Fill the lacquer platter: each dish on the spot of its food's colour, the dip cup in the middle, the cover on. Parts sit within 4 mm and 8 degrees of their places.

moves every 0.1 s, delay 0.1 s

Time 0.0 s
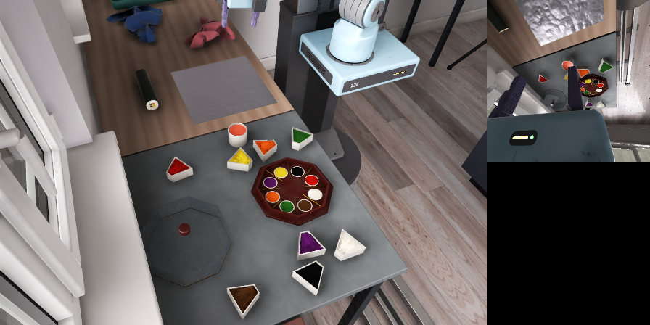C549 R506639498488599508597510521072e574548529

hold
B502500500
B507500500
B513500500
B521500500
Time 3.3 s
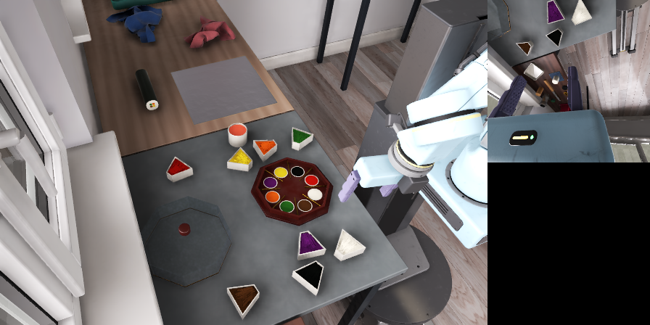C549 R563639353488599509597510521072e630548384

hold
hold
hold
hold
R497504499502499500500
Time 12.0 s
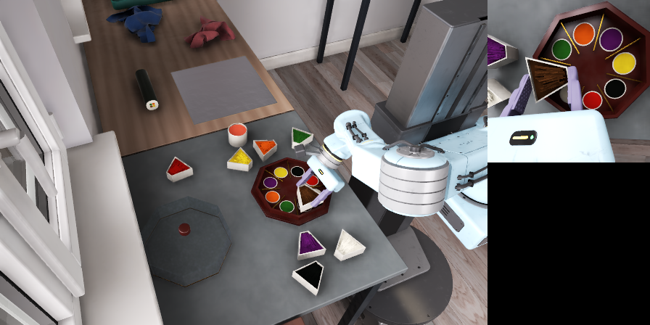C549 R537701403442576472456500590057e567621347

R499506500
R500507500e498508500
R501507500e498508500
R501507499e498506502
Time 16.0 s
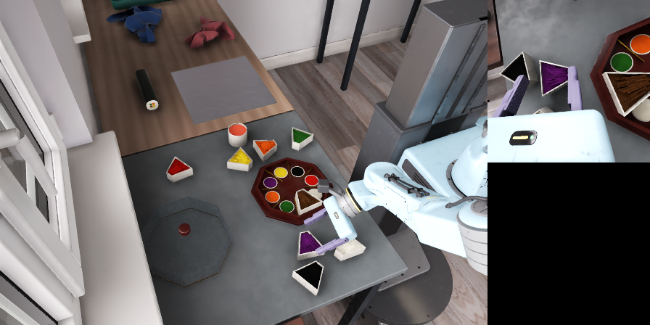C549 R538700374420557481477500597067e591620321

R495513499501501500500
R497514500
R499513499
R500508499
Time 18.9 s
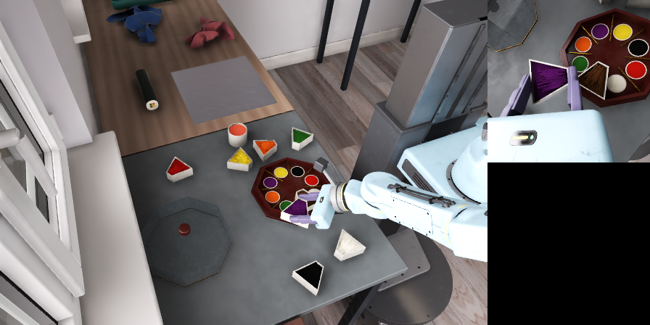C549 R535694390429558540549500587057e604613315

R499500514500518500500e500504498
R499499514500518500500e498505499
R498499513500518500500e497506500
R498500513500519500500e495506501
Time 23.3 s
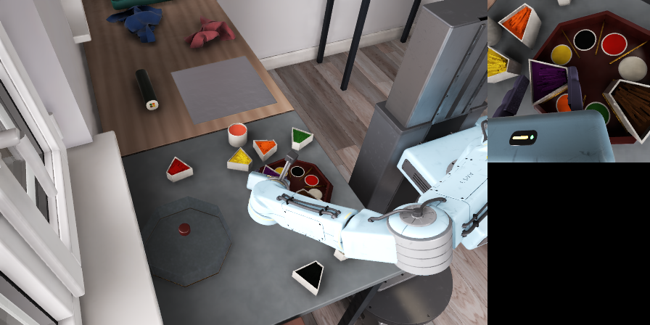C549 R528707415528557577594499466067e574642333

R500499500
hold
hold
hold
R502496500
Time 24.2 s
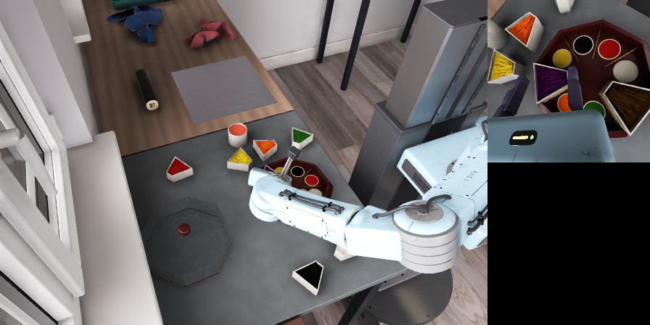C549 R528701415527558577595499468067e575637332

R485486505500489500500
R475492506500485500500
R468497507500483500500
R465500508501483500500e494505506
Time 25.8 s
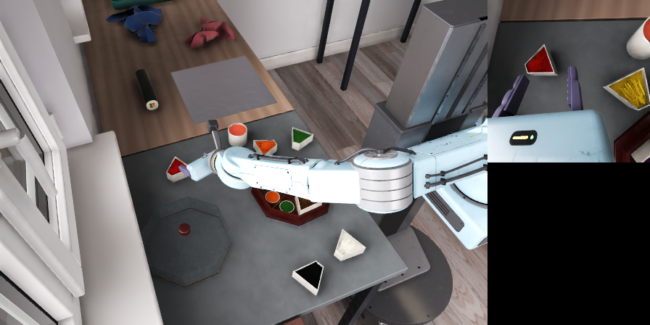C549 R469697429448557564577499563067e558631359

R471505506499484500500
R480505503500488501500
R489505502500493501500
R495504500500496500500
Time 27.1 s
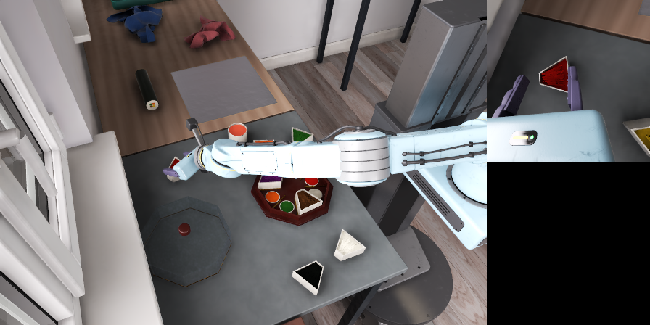C549 R458702432437557553565500576067e553635372

R498516502499501500500
R499515501
R498509499
R499505498
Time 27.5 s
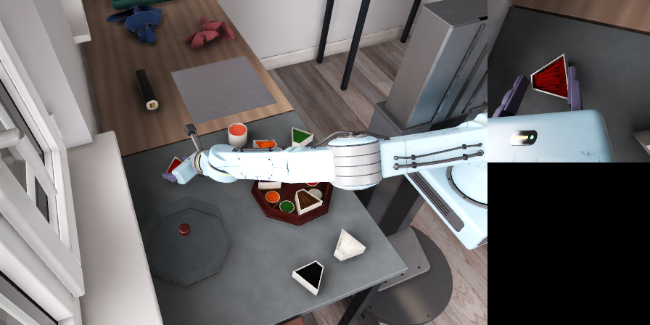C549 R457708432438558553566500575067e553640373

R499502498
hold
hold
R500499500500500500487
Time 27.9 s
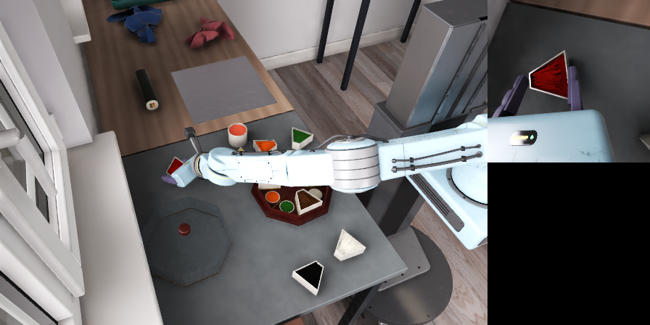C549 R456709432438558553566500575067e553641373

hold
R500500500
R500500500500500500493
hold
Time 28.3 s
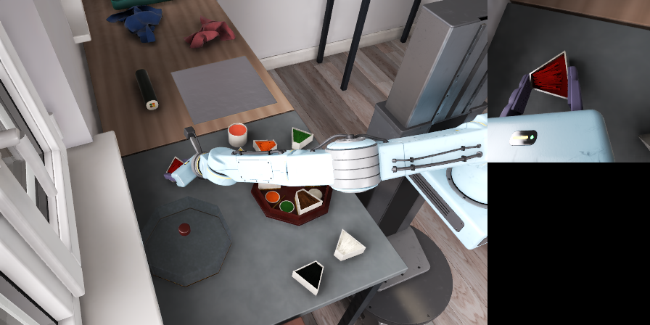C549 R456709432438558553566500575057e553641373

hold
hold
hold
R501495500
R504490500
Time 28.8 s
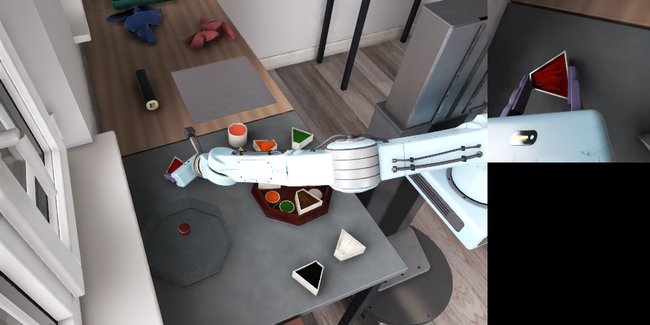C549 R456708432439558554566500575057e553640373

R513482499500502500500
R524477498500504500500
R536474497500505501500
R546477497500506500500
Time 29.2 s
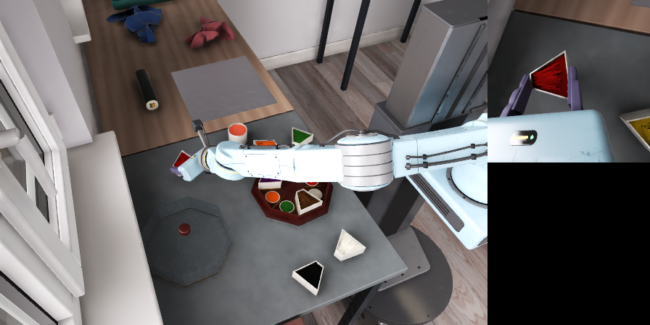C549 R467699431440558556569501572057e557629364

R551483496500506500500
R553489496500506500500
R553495497501507500500
R553499496501507500500
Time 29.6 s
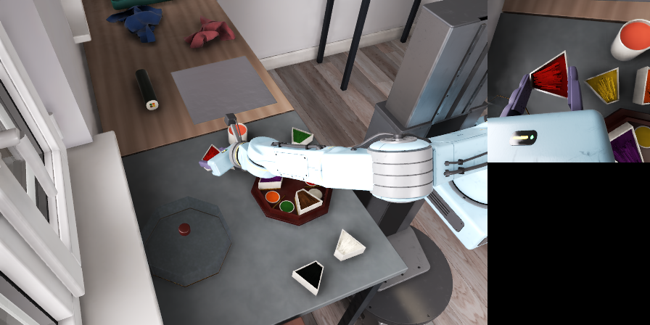C549 R489694429446557561575501566057e566619350

R553501496500506500500
R553501496500506500500e520490477
R552501496500506500500e520491479
R552501496500506499500e520494479
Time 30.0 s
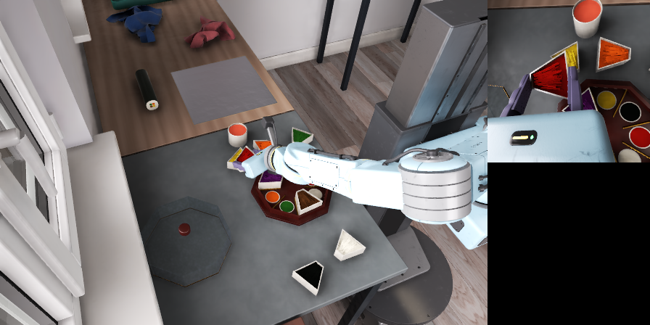C549 R512694426451557566581501559057e575616339

R553501496500506499500
R553501496500506500500
R552502496500506500500
R550503496500506500500
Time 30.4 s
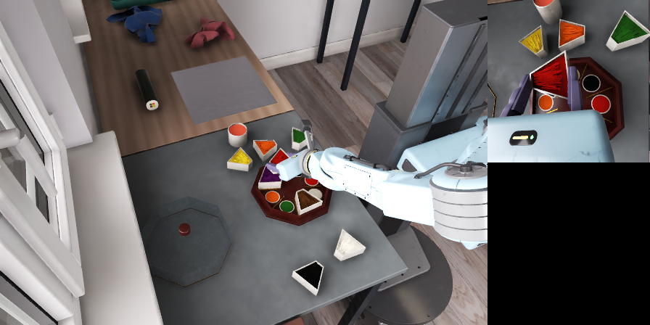C549 R536694424457558570585501552057e584614330

R546504496500506500500
R539505497500506500500
R526506498500504500500
R514505499500502500500
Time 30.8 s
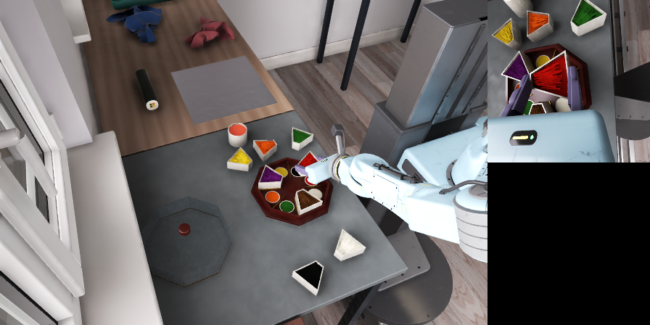C549 R553696423462557573589501546057e590616324

R506504499
hold
hold
R499500500
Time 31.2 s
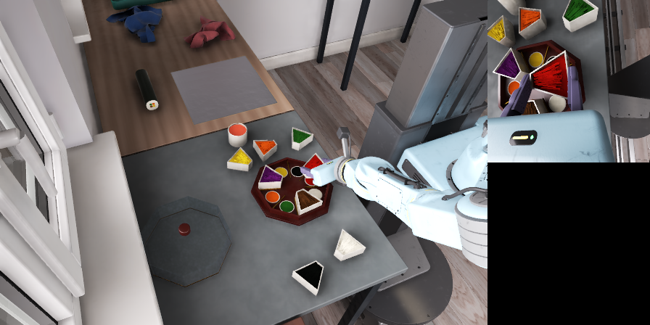C549 R554697422463557573589501545057e590617323

hold
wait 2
R500502500500502500500
R501505499500503500500
R501509499
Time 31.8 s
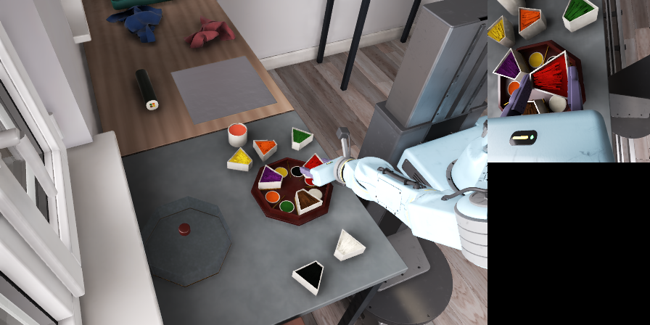C549 R554698423464557574590501543057e590618323

R500512500
R500515500
R501514500
R501511500
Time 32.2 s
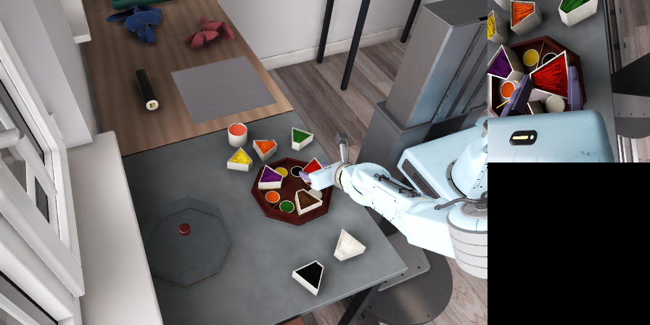C549 R554703422465557574591500543057e588624322

R500509500
R500506500
R500503500
hold
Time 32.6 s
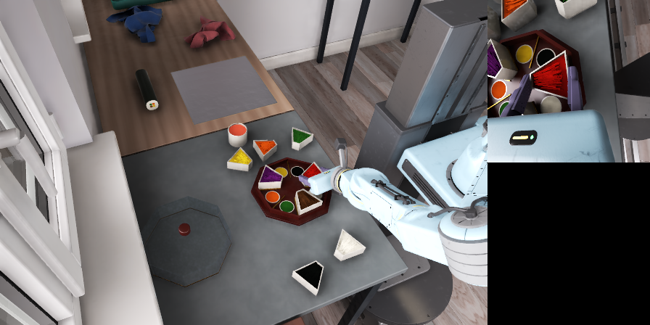C549 R554706422465557574591501542057e588627322

hold
R500501499500500500510
R500500499
hold
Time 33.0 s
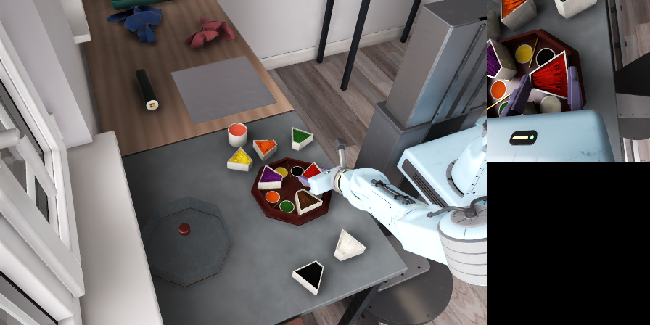C549 R554707422465558574591501542067e588627322

hold
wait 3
R501496501
R502491502
R502484500e503481503
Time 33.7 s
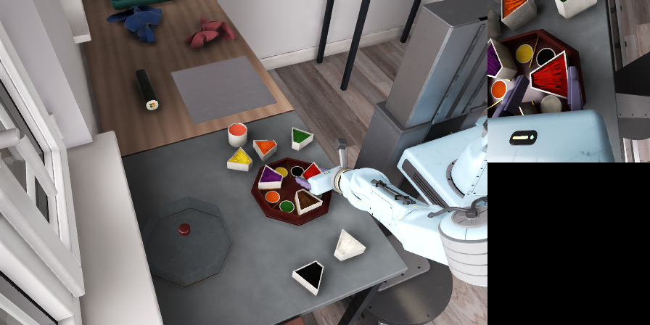C549 R555705423465557574591501542067e588625322

R502480497500499500500
R503482489500497500500
R505486480500496500500
R509492469500495499500
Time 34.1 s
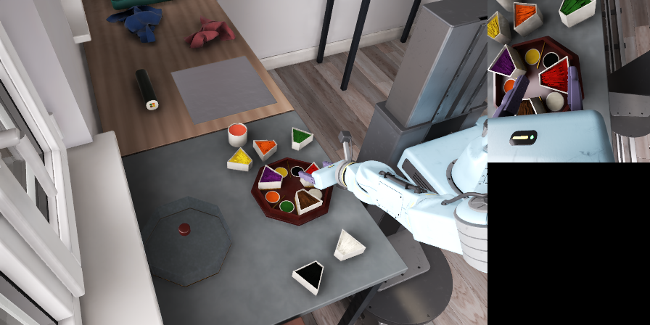C549 R556698419463558573589501545067e595617320

R511496460500494499500
R512499456501493500500
R512500455500493500500
R512500455500494500500
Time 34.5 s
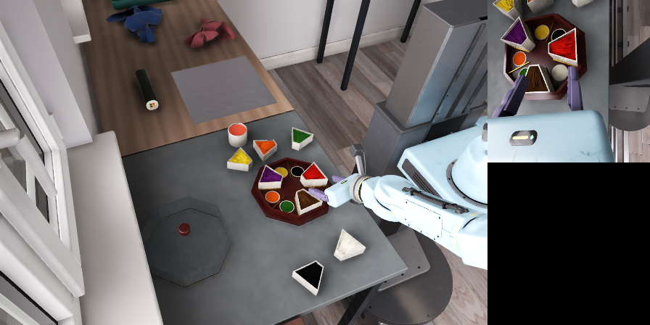C549 R561696402456557569584500554067e616616309

R512500454500494500500
R513501454500493500500
R512503456500493500500
R510504460500494500500
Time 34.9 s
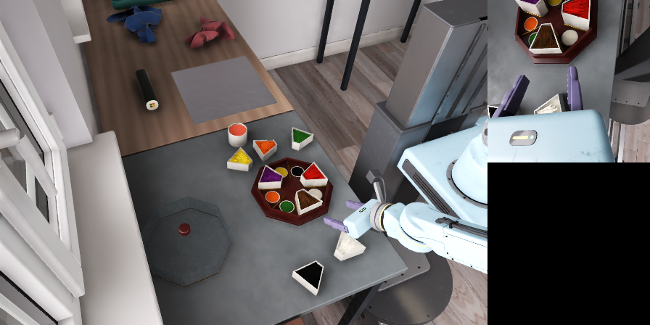C549 R566696382449558564579500562067e641619302

R509505467500494500500
R506505478500496500500
R503504488500498500500
R500503495
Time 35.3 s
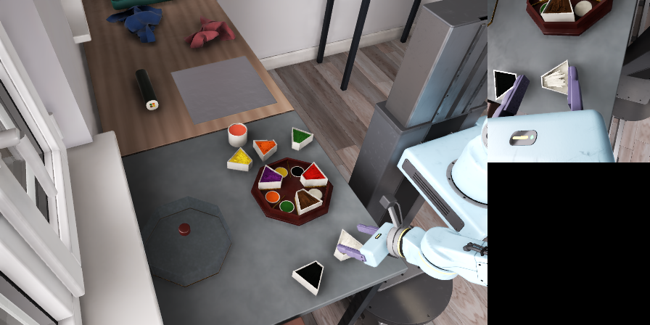C549 R569698370445557561574500567067e652622301

R500502499
hold
hold
R500501500
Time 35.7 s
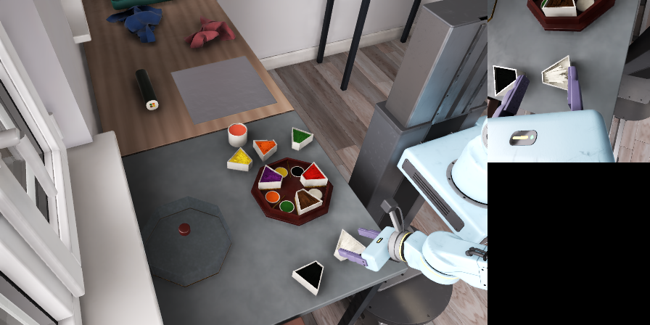C549 R569699369445557560574500568067e652622301

hold
hold
hold
R498502503
R496506506
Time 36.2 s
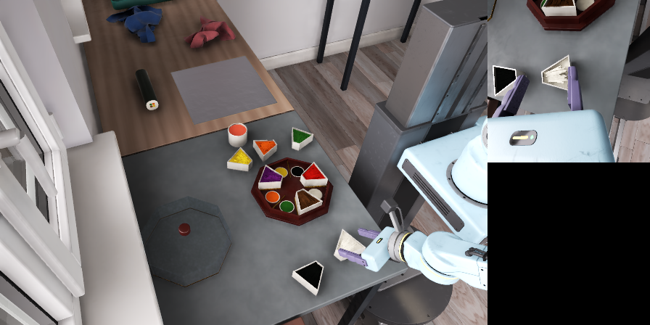C549 R569699369445557560574500568067e652622301

R495511507
R497514505
R498515503
R499513501
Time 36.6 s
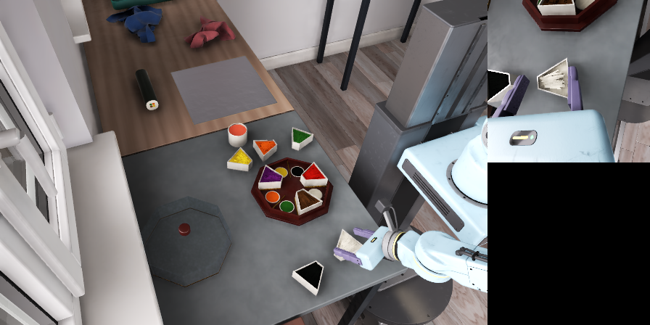C549 R568704372445557560574500568067e647627300

R499509499
R499505498
R499502499
hold
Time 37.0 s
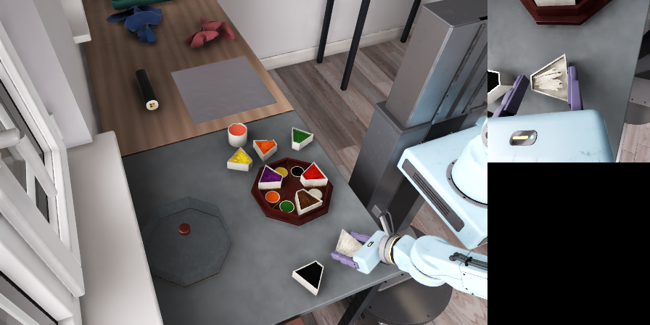C549 R567708371445557560574500568067e646630299

R499500500500501500487
hold
hold
hold
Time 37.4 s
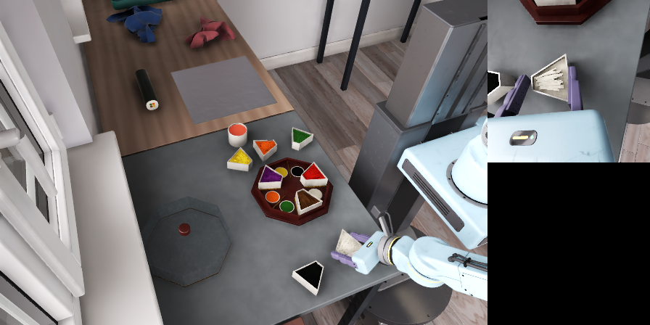C549 R567708371445557561574500567057e646630299

R501500500500500500493
hold
hold
hold
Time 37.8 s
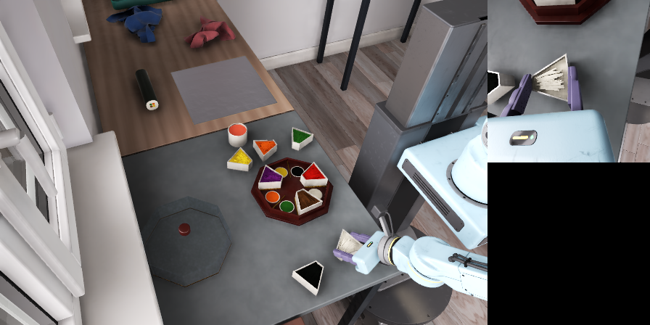C549 R567708371445557561574500567057e646630299

R500495500
R499489501500501500500
R499482505500506500500
R498477510500511500500e497487503
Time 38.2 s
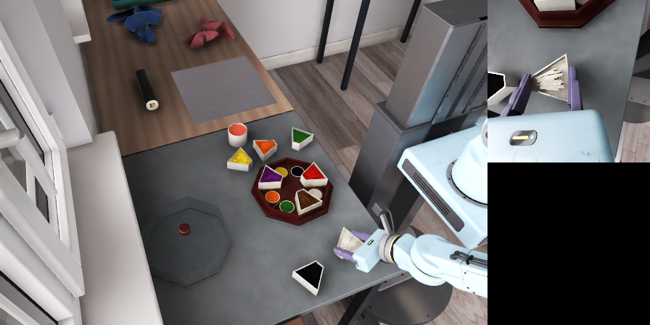C549 R567703372448557563577500564057e646626300

R497476516500515500500
R496478520500517500500
R494483522500517500500
R494489522500517500500
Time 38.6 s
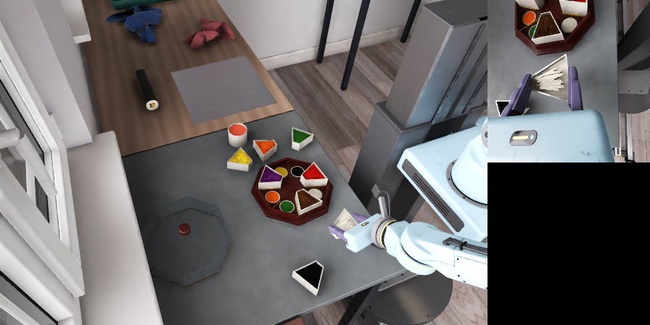C549 R565694380464558574590500544057e639622302

R494495522500517500500
R494498522501517500500
R493500522501517500500
R493500521500517500500e467510506
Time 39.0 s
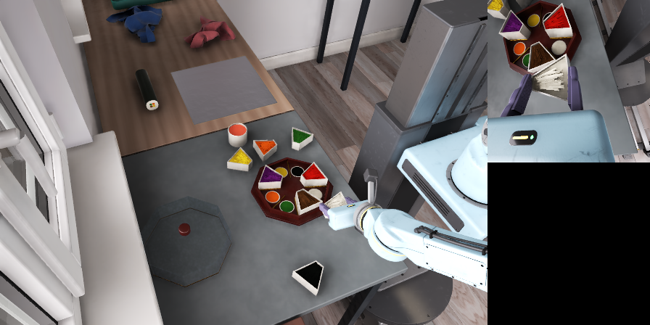C549 R562693390485557581598500519057e626625303

R493500522500517500500e466509508
R493500521500516500500e466508510
R493501521500516500500e466507512
R493502521500517500500e463508515
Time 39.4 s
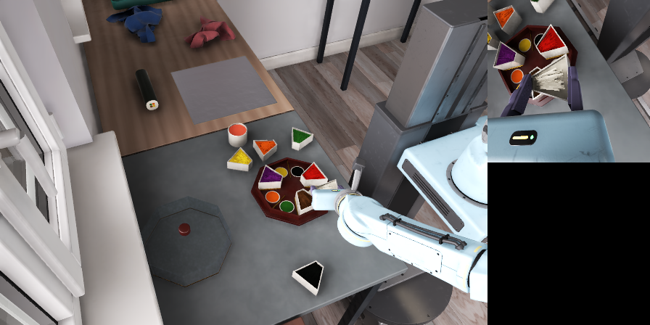C549 R559693399506557582600499493057e611628308

R493503519500517500500e466511514
R494504515500515500500
R496505509500511500500
R497504505500506501500
